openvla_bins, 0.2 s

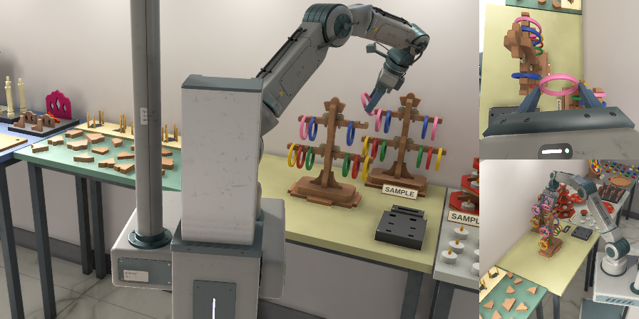R 398 -172 1591, -37 72 58, 32 -48 81, 75. Base. Camera 692, 4 -93 -36

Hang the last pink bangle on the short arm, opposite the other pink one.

140 144 104 143 118 151 166 128 128 128
